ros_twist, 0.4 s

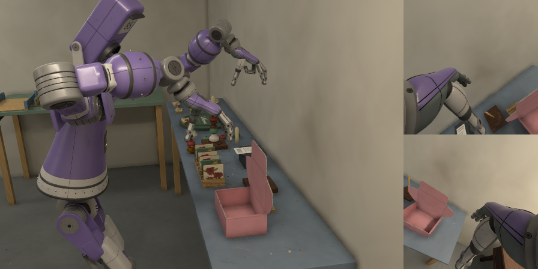R 391 -315 1227, 0 0 -100, 100 0 0, 96, tips 15 -12 123, 21 106 124, 4 106 125, -13 107 122. L 590 94 1287, 0 0 -100, -100 0 0, 96, tips 15 12 123, 23 -106 124, 6 -106 125, -10 -40 67. Base. Camera 292 -1401 1624, 7 94 -34, 100 -8 -3

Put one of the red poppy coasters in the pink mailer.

right_twist: {linear: {x: 0.000, y: 0.000, z: 0.000}, angular: {x: 0.00, y: 0.00, z: 0.00}}
right_gripper: {position: 0.096}
right_thumb: {thumb_x: 0.000, thumb_y: 0.000, thumb_z: 0.000}
right_index: {index_x: 0.000, index_y: 0.000, index_z: 0.000}
right_middle: {middle_x: 0.000, middle_y: 0.000, middle_z: 0.000}
right_ring: {ring_x: 0.000, ring_y: 0.000, ring_z: 0.000}
left_twist: {linear: {x: 0.000, y: 0.000, z: 0.000}, angular: {x: 0.00, y: 0.00, z: 0.00}}
left_gripper: {position: 0.096}
left_thumb: {thumb_x: 0.000, thumb_y: 0.000, thumb_z: 0.000}
left_index: {index_x: 0.000, index_y: 0.000, index_z: 0.000}
left_middle: {middle_x: 0.000, middle_y: 0.000, middle_z: 0.000}
left_ring: {ring_x: 0.000, ring_y: 0.000, ring_z: 0.000}
cmd_vel: {linear: {x: 0.152, y: -0.132}, angular: {z: 0.131}}
